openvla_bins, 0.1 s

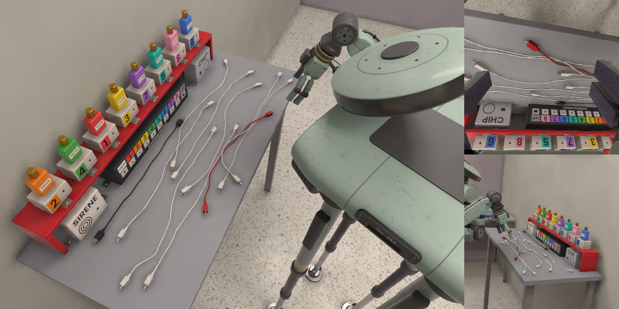R 203 -217 1078, -41 50 76, -21 76 -61, 112. Base. Camera 894, 0 -60 -80

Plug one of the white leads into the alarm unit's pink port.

121 127 131 128 138 138 161 128 128 128
